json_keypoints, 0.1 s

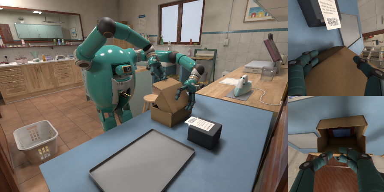R 449 56 222, 61 -14 -78, 7 99 -12, 15, tips 0 -17 146, 12 15 146, -12 15 146. L 616 52 115, 8 -75 -66, -30 -65 70, 90, tips 0 54 146, 12 -53 147, -12 -54 146. Base. Camera 1014 -604 447, -69 63 -36, 68 73 -2
{"right": {"points": [375.1, 73.0, 315.5, 447.4, 38.7, 224.3, 449.9, 73.4, 220.0], "thumb": [0.0, -17.0, 145.5], "index": [11.5, 15.0, 146.4], "middle": [-11.5, 15.1, 146.0]}, "left": {"points": [606.9, 141.6, 194.0, 599.7, 16.3, 153.1, 633.1, 87.4, 76.6], "thumb": [0.0, 53.5, 145.7], "index": [11.5, -52.8, 146.8], "middle": [-11.5, -53.8, 146.4]}, "base": [0.0, 0.0, 0.000]}

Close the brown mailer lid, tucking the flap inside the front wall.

{"right": {"points": [369.2, 72.1, 285.9, 441.0, 38.6, 194.1, 443.1, 72.6, 189.8], "thumb": [0.0, -16.0, 145.5], "index": [11.5, 15.6, 146.7], "middle": [-11.5, 15.0, 146.2]}, "left": {"points": [604.5, 141.1, 194.3, 596.7, 16.2, 152.7, 631.2, 87.2, 77.0], "thumb": [0.0, 53.1, 145.7], "index": [11.5, -53.1, 146.8], "middle": [-11.5, -51.8, 146.5]}, "base": [-0.1, 0.0, 0.000]}
